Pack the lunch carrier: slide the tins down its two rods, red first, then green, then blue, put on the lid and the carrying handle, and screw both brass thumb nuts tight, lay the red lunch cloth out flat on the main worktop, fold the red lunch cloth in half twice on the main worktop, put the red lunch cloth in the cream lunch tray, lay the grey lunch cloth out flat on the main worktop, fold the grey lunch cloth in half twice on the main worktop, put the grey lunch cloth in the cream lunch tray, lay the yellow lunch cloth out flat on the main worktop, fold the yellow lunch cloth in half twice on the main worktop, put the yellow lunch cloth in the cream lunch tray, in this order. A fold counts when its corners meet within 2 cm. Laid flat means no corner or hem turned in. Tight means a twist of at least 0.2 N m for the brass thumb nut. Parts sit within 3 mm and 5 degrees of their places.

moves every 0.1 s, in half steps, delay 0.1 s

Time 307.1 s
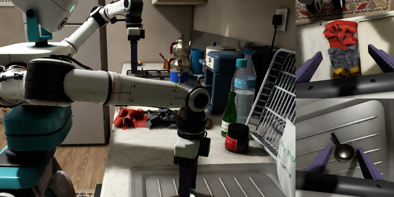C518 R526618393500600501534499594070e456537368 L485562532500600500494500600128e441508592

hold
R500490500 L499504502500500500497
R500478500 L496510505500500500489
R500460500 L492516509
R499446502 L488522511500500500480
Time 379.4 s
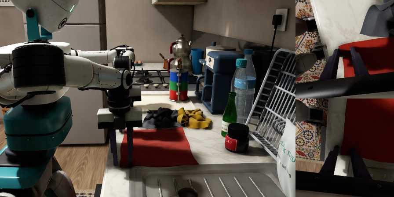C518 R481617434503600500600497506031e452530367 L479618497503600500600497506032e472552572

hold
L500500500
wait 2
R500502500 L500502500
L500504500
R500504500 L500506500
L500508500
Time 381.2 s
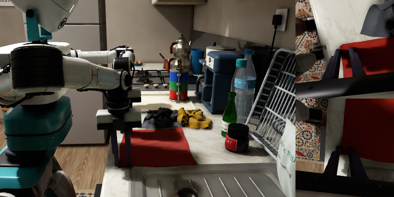C518 R481618434504600500600496506020e452530366 L479618497504600500600496506019e472553572

R500506500 L499508502
hold
R500506500500500500496 L499508502502500501496
hold
hold
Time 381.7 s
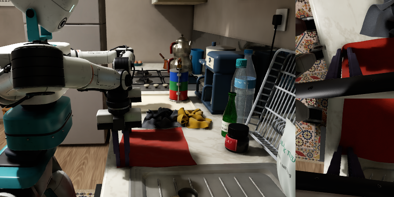C518 R481618434504600500600496506016e452530367 L479618497504600500600496506015e472553572

hold
R500506500500500503496 L497508500500500503496
hold
hold
hold
R500506500500500500497 L497508500499500502497
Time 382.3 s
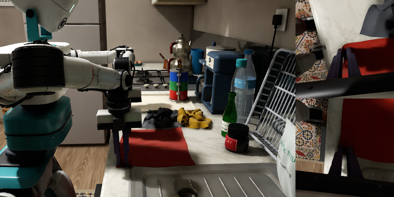C518 R481618434504600500600496506012e452530367 L479618497504600500600496506012e472553572

L497508500499500502497
hold
hold
R500506500500500503497 L499508502502500501496
hold
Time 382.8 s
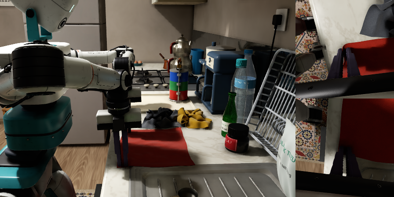C518 R481618434504600500600496506000e452530367 L479618497504600500600496506006e472553572

R502504501500500500507
hold
R500506500
L500506500500500503508
hold
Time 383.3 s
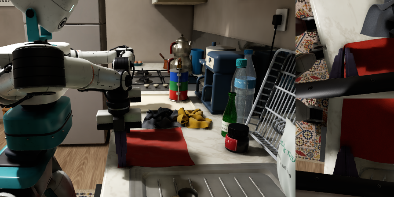C518 R481618434504600500600496506004e452530367 L479618497504600500600496506005e472553572

L502508501
R500506500502500501495 L502508501500500500490
hold
hold
hold
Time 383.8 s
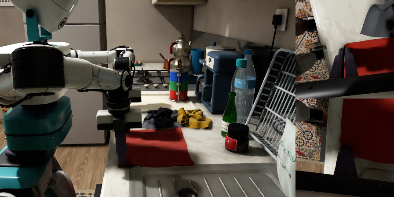C518 R481618434503600501600497506000e452531367 L479618497503600500600497506004e472553572

hold
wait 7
R503496500
R502486501498500499532
R501484506498500496500
R499488507501500496500
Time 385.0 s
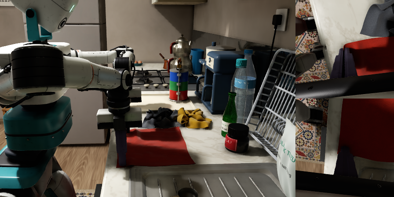C518 R481617434504600500600496506000e452530367 L479618497503600500600497506003e472553572

R501496508
R502500507
R502506504
R502512501
R500516500
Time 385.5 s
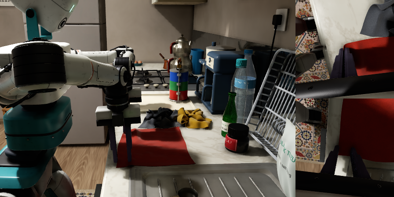C518 R481616436506600501600494506032e452529367 L479618497503600500600497506003e472553572

R500514500
R500508500
hold
hold
R500498500
R497494500
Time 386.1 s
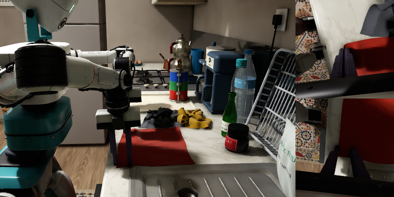C518 R481618436506600500600494506032e453530368 L479618497503600500600497506003e472553572

R494494501
R490498500
R493506499498500499500
R497512500
hold
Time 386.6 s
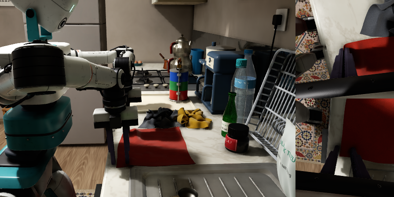C518 R479617436506600500600494506032e452530367 L479618497503600500600497506003e472553572

hold
hold
hold
R502504501
R502506501
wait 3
R500506500500500500496
hold
R500504500500502500492
hold
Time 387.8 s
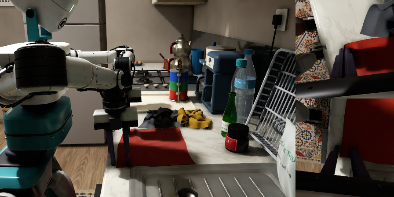C518 R479618436506600500600494506032e453530367 L479618497504600500600497506003e472553572

R506504499501500498500
hold
R506506499501500498495
hold
R504506501498500499495
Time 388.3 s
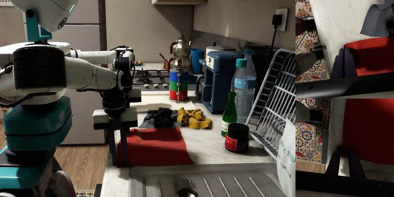C518 R479618436505600500600495506020e452531367 L479618497504600500600496506002e472553572

hold
R503506500500500500495
hold
R503506500500500500496
hold
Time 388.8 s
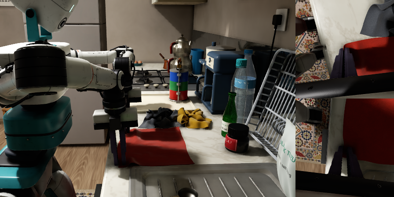C518 R479618436506600500600494506012e453531367 L479618497504600500600496506002e472553572

R501506498500502500497
hold
R501506498
hold
hold
R501506498499500502490
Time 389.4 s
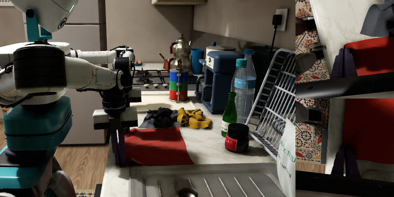C518 R479618436506600500600494506005e453531367 L479618497504600500600496506002e472553572

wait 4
R500508500
hold
R501506498
hold
hold
R503500500 L502500501
R507492501 L504492501
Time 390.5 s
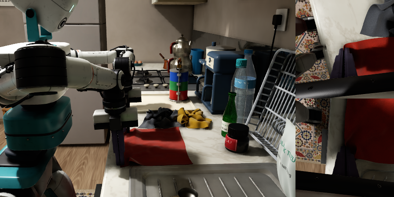C518 R479618436506600500600494506002e453530367 L479618497504600500600496506002e472553572

R513482500502500501500 L507482501
R516472500500498503500 L510474500
R517470501500498503500 L513470500
R519472502500500503500 L514472501
R518474500 L514474501
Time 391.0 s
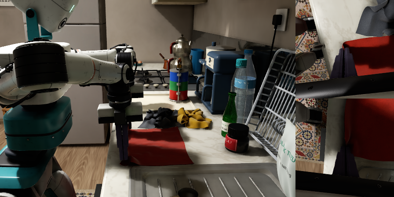C518 R482613436504600500600496507001e453529368 L481613497503600500600497506002e472550572

R520476501 L517474501
R522476502 L517474501
R523476500 L519476502
R523476500 L522478502
R524478502 L523478500
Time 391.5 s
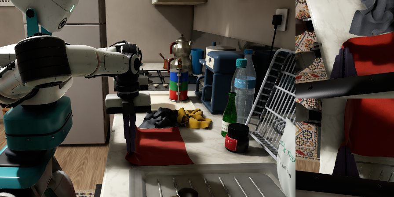C518 R488606437503600500600497506001e453527369 L486606498503600500600497506002e472547571

R527478501 L523478500
R527480501e506486512 L523480503
R522484502 L520484504
R514488501 L514488501
R507494501 L508494499
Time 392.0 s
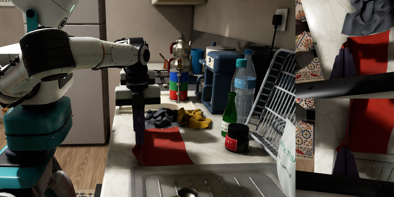C518 R495600437503600500600497506001e455524372 L492600498503600500600497506002e472544570

L503498500
hold
hold
hold
R509496502 L506496502
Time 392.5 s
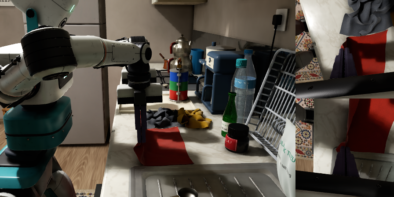C518 R496599437503600500600497506001e455524373 L493599498503600500600497506002e472544570

R517492504 L515492504
R526490506 L523488506
R532488508 L529488508
R535488508 L532488508501502498500
R536490506 L532490508
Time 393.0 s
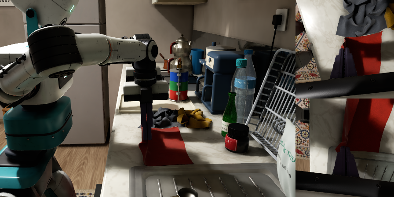C518 R501597438503600500600497506001e458523376 L498597499503600500600497506002e472543569

R536494506 L531494507
R536496506 L532498505
R535500505500500503500 L533502504500500503500
R534504502499500504500 L533504504499500504500
R534508502499500504500 L533508504499500504500e504498485
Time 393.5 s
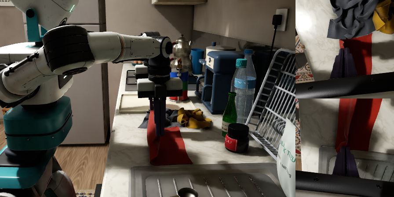C518 R511595440502600500600498506001e463523381 L507595501502600501600498505002e473543567

R536510503499500504500 L533510501499500504500
R536512501499500504500e520504526 L533512501501500506500
R534514502501500506500e520508526 L533516501501500506500
R532516502501500506500e520510526 L530516501499500504500
R530518501 L527516501499500504500
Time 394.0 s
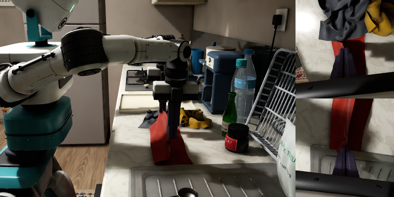C518 R520598441497600500600503506001e469525389 L516598502497600500600503505002e475544561

R530520501499500502500 L527518501
R527524501 L523522500
R527526501 L522526502
R524528502 L522530502
R523530500 L520532501
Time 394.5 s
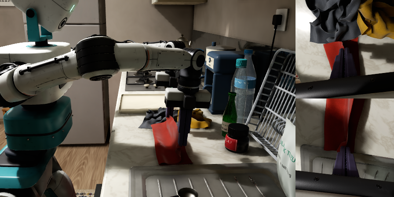C518 R528604441494600500600506506001e474530395 L523604502494600500600506505002e476547557

R523532500 L517532501
R522532502 L519532502
R519530502 L520530501
R514526501 L516526500
R511518499 L510518500
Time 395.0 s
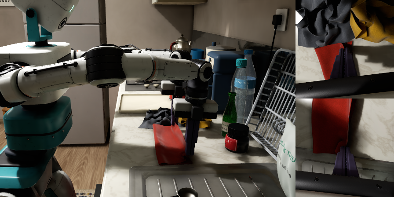C518 R534613442494600500600506506001e477535399 L528613502494600500600506505002e476551553

R506508499 L504508501
R502502501
hold
hold
hold
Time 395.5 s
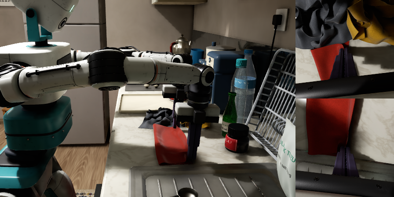C518 R536615442494600500600506506001e478537400 L529615503495600500600505505002e477552552

hold
hold
R500500500500500500534 L500500500500500500533
hold
hold
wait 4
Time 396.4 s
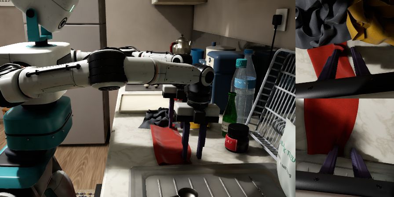C518 R536615442495600500600505506035e478537400 L529615503495600500600505505035e477552552

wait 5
R500494500 L500496500
R500480500 L500482500
R500466500501504498500 L500466500
R498456499501510498500 L499454502
R496454499500518497503 L496450505500498497503
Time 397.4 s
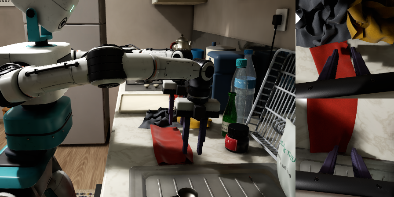C518 R536610442495600500600505504035e477535400 L529610503495600500600505505035e477550552

R493458499500528497500 L491452511501498496500e494472523
R490462500500534497500 L486456517501500496500e493472531
R488466498500534497500 L482458522500500497500e492478535
R488470498498534496500 L483462525500500497503e490484538
R488474498500534497500 L481468526500500497500e491486536
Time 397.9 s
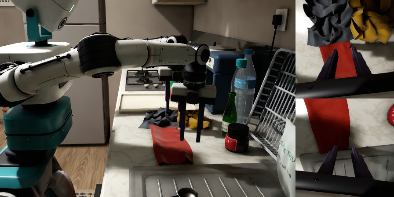C518 R533599441499600501597502476038e474528397 L526598507499600500600501506040e475544558

R489478501500534497500 L480472525500500497500e489486535
R490482502500534500500e492482501 L481474526501500496500
R490484502499532502503 L482476529501500496500
R492482501500532500500 L482476529501500496500
R490486500500534500500 L479478529501500496500
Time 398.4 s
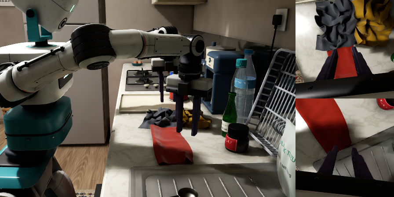C518 R530594442500600500585500447038e471523396 L521590514503600500600497506039e472540569

R493486499500534500500 L478478531501500496500
R492486501500534500500 L478480534500500497500
R490486502500534500500 L478480536500500497500
R492488501500534500500 L477482538501500496500
R492490501500534500500 L474482538501500496500
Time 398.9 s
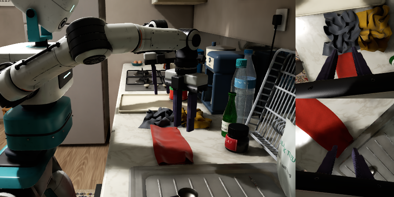C518 R528590442500600500563500422041e469520395 L515584523508600501599492506039e467538580

R490490502502534501500 L474484541501500496500e470488543
R492490504502534501500 L475486544501500496500e465478543
R493492502499534502503 L473488543501500496500e462480544
R493494502499532502500 L472488544500500497500
R493494502500532500500e492484504 L472490547500500497500
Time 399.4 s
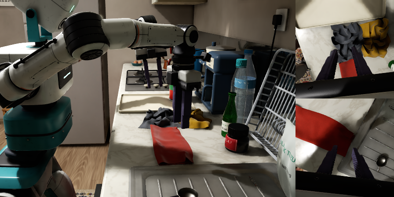C518 R526587442500600500534500406041e468517395 L507580535514599501599486506039e458535592

R492494504500534500500 L471494549501500496500
R492496504500530500504 L472496544501500496500
R496500502500524500500 L478498536500500497500
R497502500500516500500 L487498523
L495500509
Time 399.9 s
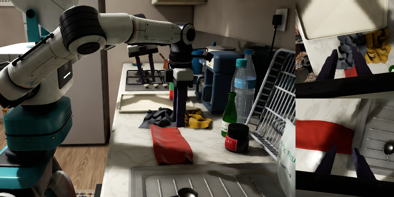C518 R524587443500600500507500400045e466514395 L501579546517598501598483506039e448536603

L499500502
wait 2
R500508497
R501520493503500500500 L500500500501500498500
R500532487504500501500
R500540484506500499497
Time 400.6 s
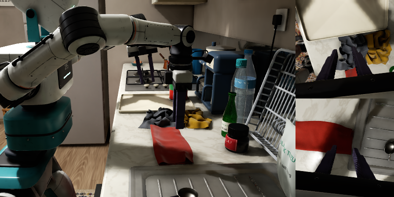C518 R524589442500600501506501400045e466515394 L500579547517598501598483506039e447537604

R501544486506500499500
R500546487506500499500
R500546490506500499500
R501544493506500502500
R499544494504500501500
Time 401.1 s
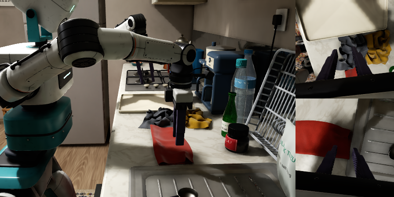C518 R524600439500600506506506400042e466521388 L500579547518598502598482506039e447537604

R500546497503500500500
R500546500
R500544500
R500536503
R500526500e505522494
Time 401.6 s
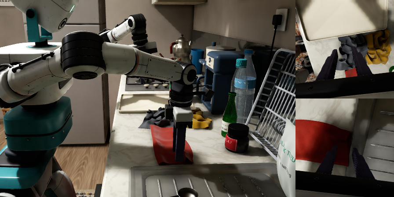C518 R524613438499600508506509401042e468527386 L500579547518598502598482506039e447537604

R500514500
hold
hold
hold
R500500500
R500504500
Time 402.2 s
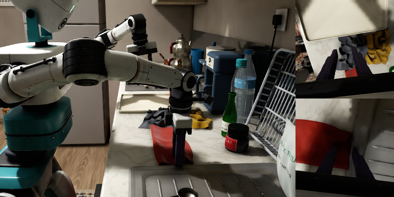C518 R524617438499600508506508401042e469530386 L500579547518598502598482506039e447537604

hold
hold
R500502500
R500504500
hold
R500506500
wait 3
R500506500498500499500
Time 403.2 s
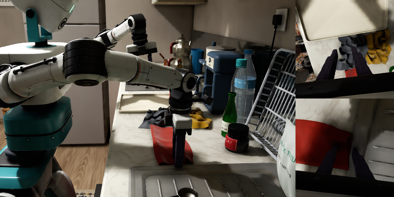C518 R524617438499600508506508401042e469530386 L500579547518598502598482506039e447537604

R500506500493500499500
R500506500487500500500
R500506500487500500500
R500504500490500500500
hold
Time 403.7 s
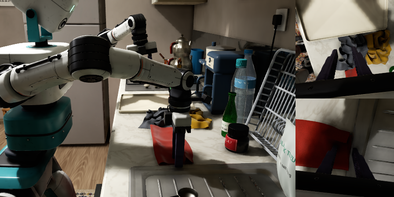C518 R524618438500600500506500400043e471529390 L500579547518598502598482506039e447537604

R500504500
hold
R499504502
R499506504
R499506507
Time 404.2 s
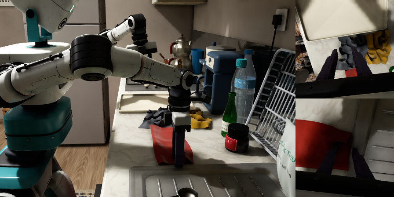C518 R524618438500600498506498400043e471528391 L500579547518598502598482506039e447537604

R498506512
R499506514
R497506516500500500500
R497506516
R499506514
